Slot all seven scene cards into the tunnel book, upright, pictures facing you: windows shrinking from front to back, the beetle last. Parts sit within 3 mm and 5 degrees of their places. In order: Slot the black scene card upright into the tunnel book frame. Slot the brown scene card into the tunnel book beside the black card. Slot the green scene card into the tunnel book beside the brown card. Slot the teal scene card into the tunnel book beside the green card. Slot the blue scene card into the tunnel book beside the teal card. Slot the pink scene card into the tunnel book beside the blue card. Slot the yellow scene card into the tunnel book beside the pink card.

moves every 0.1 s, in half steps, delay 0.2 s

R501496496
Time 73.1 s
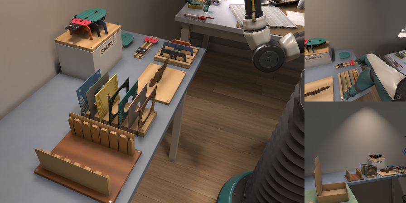C541 R542579479456586476450499587096t515488623i521606624m504606625r487607622l472604602e601605436

hold
Ri501500500r500489501l500498501
Ri502500500m501500500r500458494l502476507
Ri502500500m502500500r502437467l506446496
Rm502500500r503450448l507440468
Rl505463455
Rr501497480l501490465
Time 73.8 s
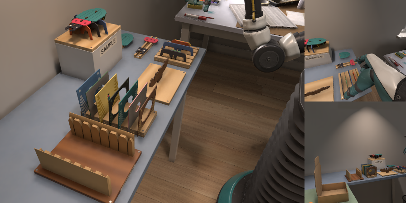C541 R542579479456586476450499587096t515488623i523605624m505606625r489549602l476561605e601605436

Rl500500486
Rr500501495l500501494
B500500502
Rr500500498 B500500509
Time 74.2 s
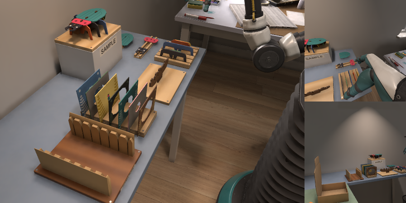C541 R542579479456586476450499587096t515488623i523606624m506606625r490539570l478538562e601605436

Rr500500499 B499499518
B499499527
B499499535
B499499543
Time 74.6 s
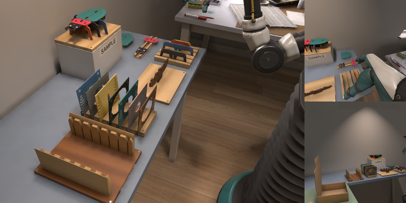C541 R539579475457587474447499585096t515488623i523606624m506606625r490540566l479539560e599605433

R500498498 B499498550
B499498558
B498497564
B498497569
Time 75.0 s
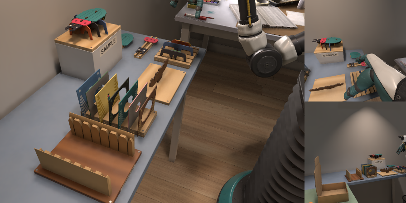C541 R528579458461587469436499577096t515488623i523606624m506606625r490540566l479539560e592605425

B498497574
B498497578
B498497580
B498497582
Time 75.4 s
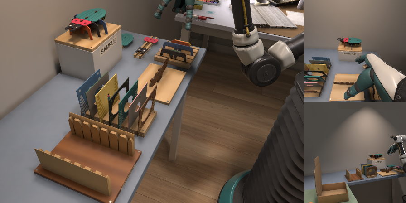C541 R516579430468587461421499562096t515488623i523606624m506606625r490540566l479539560e586605410

B498497584
B498497584
B498497583
B498497582
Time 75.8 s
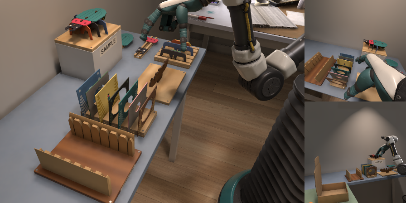C541 R510579395479587455409499541096t515488623i523606624m506606625r490540566l479539560e582605393

B498497578
B498497575
B498498569
B499498565
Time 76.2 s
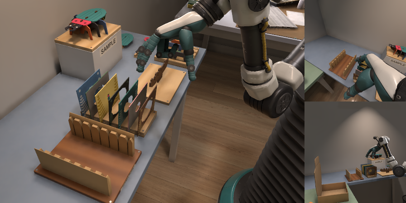C541 R512579360490587451402499518096t515488623i523606624m506606625r490540566l479539560e583605376

R504496499 B499498558
B499498551
B499498543
B499498536
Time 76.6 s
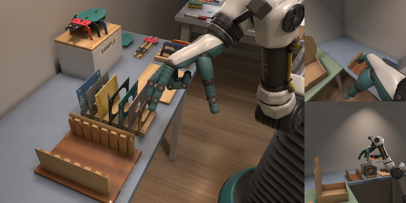C541 R519579334499587450400499500096t515488623i523606624m506606625r490540566l479539560e586605363

B499499527
B499500519
B500500509
hold
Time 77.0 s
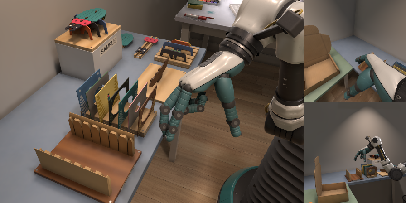C541 R525579322504587450401499490096t515488623i523606624m506606625r490540566l479539560e589605357

hold
hold
hold
hold
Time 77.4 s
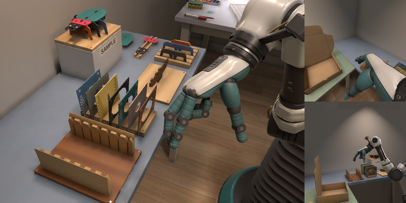C541 R525579320505587450401499489096t515488623i523606624m506606625r490540566l479539560e589605357

hold
R502498500
hold
Re507496509
R504498499e513492512
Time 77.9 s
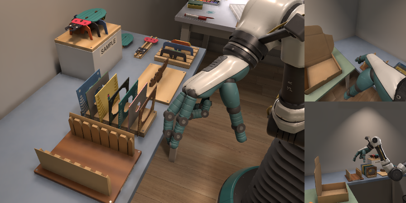C541 R525579320505587450401499489096t515488623i523606624m506606625r490540566l479539560e589605357

Re516490516
Re516492518
Re516488520
R502500500e519486523
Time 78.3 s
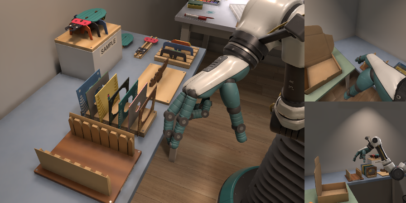C541 R526579320505586450401499489096t515488623i523606624m506606625r490540566l479539560e592603360

Re521482525
Re521480525
Re521480525
Re521478523
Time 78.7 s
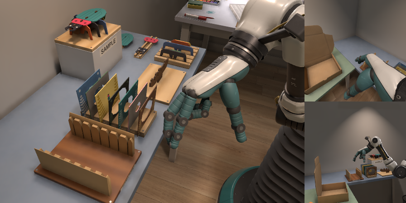C541 R526579320505586450401499489096t515488623i523606624m506606625r490540566l479539560e596599364

Re521476523
Re519476525
Re519474523
Re519474523
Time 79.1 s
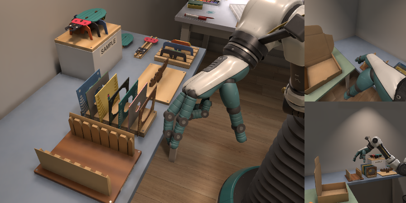C541 R526579320505586450401499489096t515488623i523606624m506606625r490540566l479539560e600594369

R502496500e517472522
Re516474520
Re514478516
Re510482513
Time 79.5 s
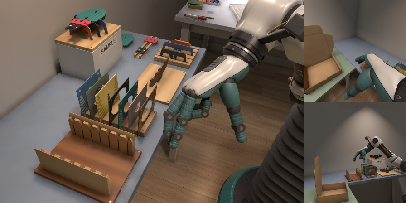C541 R526579320505586450401499489096t515488623i523606624m506606625r490540566l479539560e604589373

R504496499e507486509
Re505488507
hold
hold
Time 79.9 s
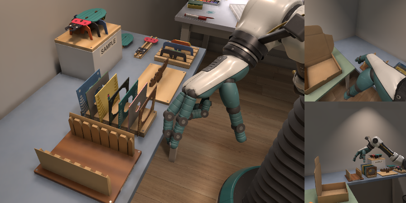C541 R526579320505587450401499489096t515488623i523606624m506606625r490540566l479539560e606586375

hold
R502494500
hold
hold
hold
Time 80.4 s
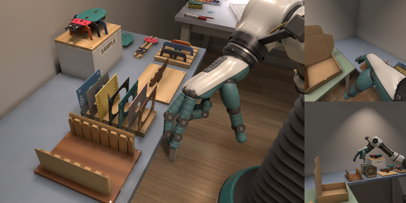C541 R526579320505587450401499489096t515488623i523606624m506606625r490540566l479539560e606585375

R504490501e500494502
R504476501e500480502
R502460500e500462502
R502448498e498452502
R504444499e498450502
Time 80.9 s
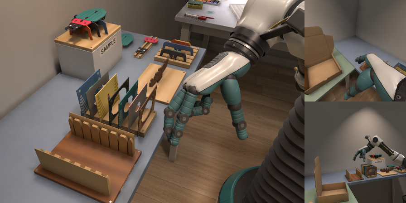C541 R526575320505586450401499489096t515488623i523606624m506606625r490540566l479539560e606582375

R504450501e500454502
R502462500e501458506
R502478500e503470506
hold
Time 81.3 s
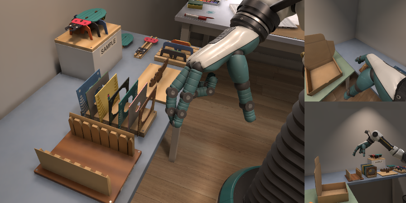C541 R526565320505586450401499489096t515488623i523606624m506606625r490540566l479539560e606572375

hold
hold
hold
hold
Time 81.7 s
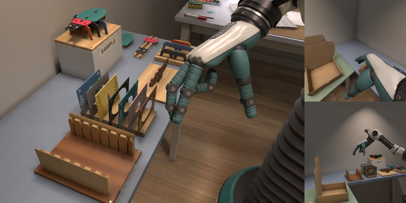C541 R526565320505587450401499489096t515488623i523606624m506606625r490540566l479539560e606570376

R505498511498502500500
R505502525496508499500
R508510551494514499500
R509516574490520501500
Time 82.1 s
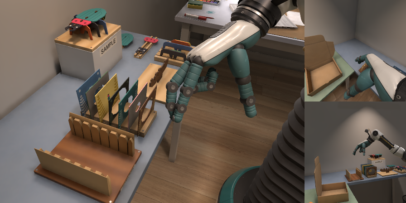C541 R526565323504586449400499491096t515488623i523606624m506606625r490540566l479539560e607571378

R510522594488526500500
R511524602486530500500
R513526604486530502500
R513528604486530502500
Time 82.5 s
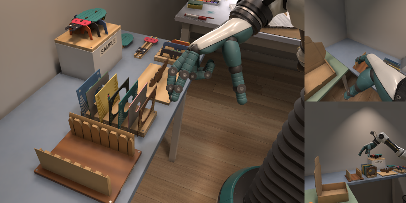C541 R527570340494581442400499509096t515488623i523606624m506606625r490540566l479539560e612580393

R513528604486530502500
R511528604485530504500
R511528604485530504500
R511528602487530504500
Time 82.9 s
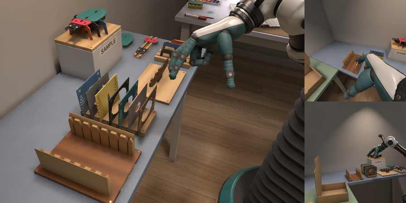C541 R528576362479574436405499530096t515488623i523606624m506606625r490540566l479539560e620586419

R512524596487528506500
R511524588487528506500
R510524582489526505500
R506522575491524505500
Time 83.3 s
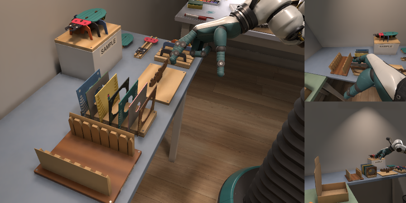C541 R530582383463567436413500549096t515488623i523606624m506606625r490540566l479539560e626581450

R507520571491522507500
R507520567491522507500
R506518561491520505500
R505516553493518505500
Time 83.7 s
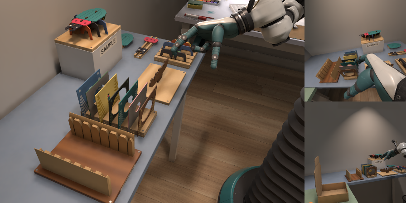C541 R531586399450561438422500562096t515488623i523606624m506606625r490540566l479539560e627569472

R503510537496512503500
R501506522498508502500
hold
R500498498500502500500
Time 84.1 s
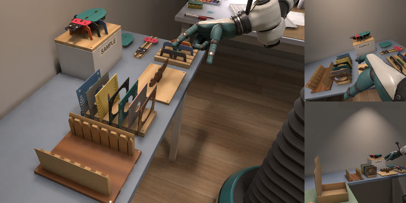C541 R531589408443558441428500569096t515488623i523606624m506606625r490540566l479539560e625559482

hold
hold
hold
hold
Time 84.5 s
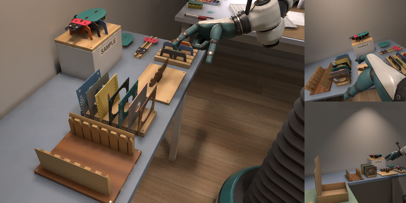C541 R531589409443557441429500570096t515488623i523606624m506606625r490540566l479539560e625559482

hold
R499498494
R499496494
hold
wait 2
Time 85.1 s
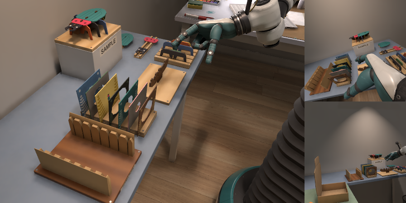C541 R531589408443557441429500570096t515488623i523606624m506606625r490540566l479539560e625560481

R495498495t500511501i500485501m500488500
R489498495502498500500
R483496494502496498500t500514501i501488500m500488500
R479496493504496499500t500512500i501489500m500488500
R470496494504494499500t500512500i500488500m500488500
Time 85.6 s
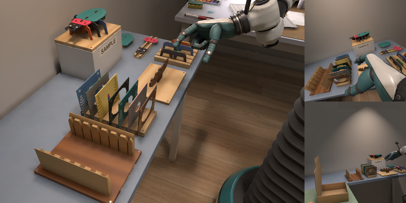C541 R530589408443558441428500569080t515498624i523591625m506595625r490540566l479539560e622559482

R463496493506492497500t500511500i500488500m500488500
R457496492506490497500t500511500i500488500m500488500
R453498490508490497500t500510500i500488500m500488500
R449500489508490497500t500510500i500487500m500488500
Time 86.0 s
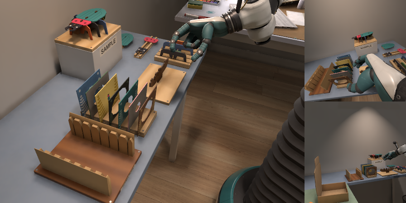C541 R523588408447561441424499566052t515512625i524577626m506581625r490540566l479539560e612554484

R447502489508488497500t500510500i500489500m500488500
R447506491508488497500t500510500i500494500m500489500
R447508491510488497500t500510500i500496500m500494500
R447510491510488497500t500503499i499496499m500498499
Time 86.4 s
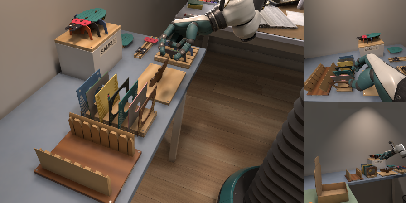C541 R513589406454565440419497559024t515525625i524562626m506565626r490540566l479539560e604553482

R447512491508488499500t501513496i499492498m500493497r500500498l500500498
R449516491508490499500t500504499i500498499m500497499r500500499l501500500
R451520492508490499500t501511497i499496498m500495498r500501498l500500498
R455520492508490499500t501514495i499495497m500494497r500500497l501500497
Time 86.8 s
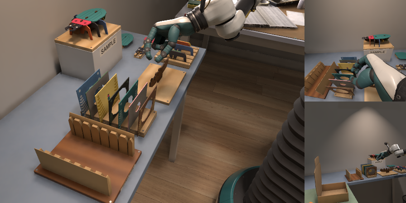C541 R502592405460570440414495551005t516536623i523556624m506558624r490540565l478539559e600558475

R457520492508490499500t499496502i501504502m500503502r500500501l500500501
R461518493508492499500l500500502
R465516493506494499500i501505502l500500502
R474512495506494499500t500496501l500500501
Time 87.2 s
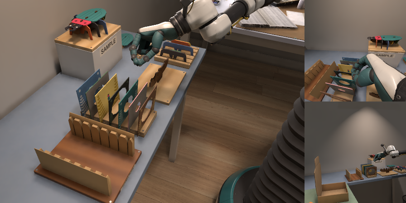C541 R492597404465574442411493545001t515540622i523557625m506556624r490540564l479539558e597564467

R480510495m500501500
R486506498504498501500
R490502499502498500500
R496500499
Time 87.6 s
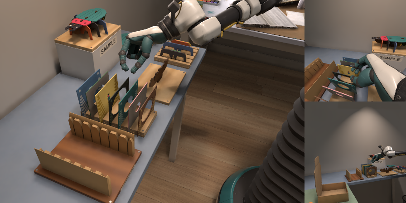C541 R487600403468576443409493541010t515534624i524560626m506560626r490540566l479539560e595566462

hold
hold
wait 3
R504496501
hold
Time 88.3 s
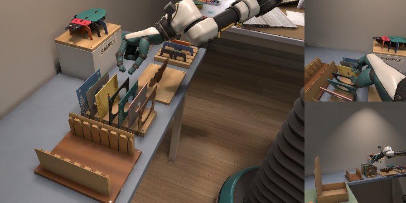C541 R486601403469576443409492540011t515534624i524560626m506560625r490540566l479539560e594567461

hold
hold
R502508498
R504522499
R504532499
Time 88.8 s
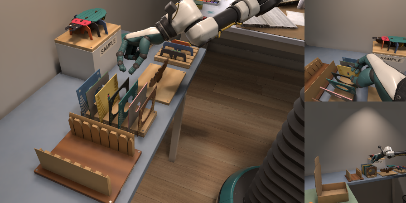C541 R486601404468576443409492540011t515534624i524560626m506560625r490540566l479539560e594567461

R502534500
R500530500
R502522498
R502510498
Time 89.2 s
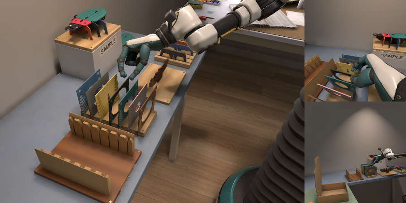C541 R486608404469576443409492540011t515534624i524560626m506560625r490540566l479539560e596570458

hold
hold
hold
Rt500505500i500494500m500495500
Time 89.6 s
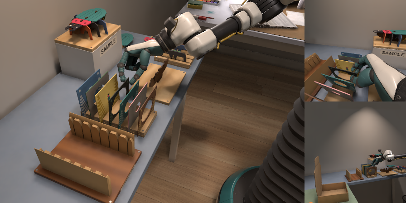C541 R486610404469576443409492540011t515534624i524560626m506560625r490540566l479539560e597570457

hold
Rt500505500i500494500m500494500
Rt500504500i500495500m500494500
R500490498t500504500
R501480496t500504498i499497498m500498498
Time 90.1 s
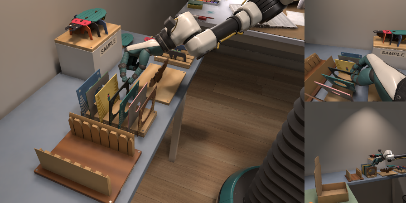C541 R486610404469576443409492540001t515538624i524554626m506554626r490540566l479539560e597570457

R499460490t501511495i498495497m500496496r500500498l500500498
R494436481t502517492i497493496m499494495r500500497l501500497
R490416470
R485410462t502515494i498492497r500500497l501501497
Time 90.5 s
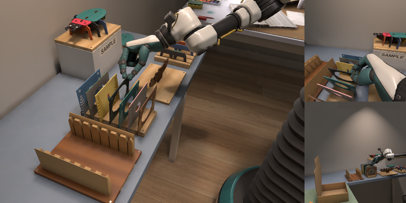C541 R486603402468576443409492540000t515540623i524552625m506553624r490540564l479539558e594568458

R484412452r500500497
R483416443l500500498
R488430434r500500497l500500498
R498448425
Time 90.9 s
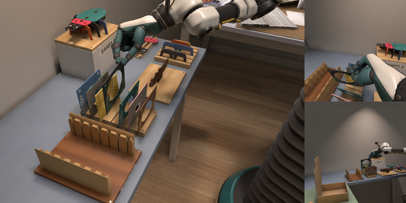C541 R482586393468576443409492540000t515541623i524552625m505553624r490540561l479540555e588567453

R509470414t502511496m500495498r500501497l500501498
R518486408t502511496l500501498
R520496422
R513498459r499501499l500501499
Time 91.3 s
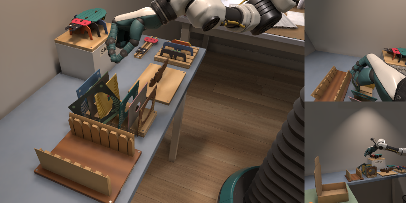C541 R483579376469576443409492540000t515544622i523551625m506551624r491541557l479541552e586573432

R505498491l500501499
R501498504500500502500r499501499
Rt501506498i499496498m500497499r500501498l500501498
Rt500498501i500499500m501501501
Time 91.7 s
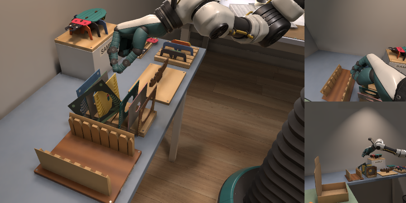C541 R484579371468576443409492540000t515545622i523551625m506551624r490542556l478542551e587575426

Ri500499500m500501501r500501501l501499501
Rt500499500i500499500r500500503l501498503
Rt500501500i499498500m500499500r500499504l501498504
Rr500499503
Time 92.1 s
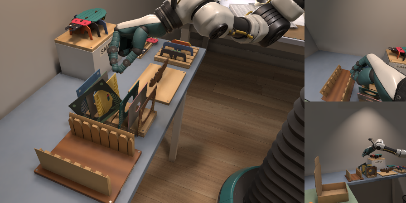C541 R484579371468576443409492540000t515542623i524551625m506552625r490542557l478541551e588575426

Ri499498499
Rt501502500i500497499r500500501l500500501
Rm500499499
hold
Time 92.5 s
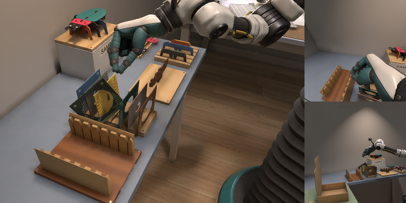C541 R484579371468576443409492540000t515542624i523551625m506552625r490541560l479540554e588575426

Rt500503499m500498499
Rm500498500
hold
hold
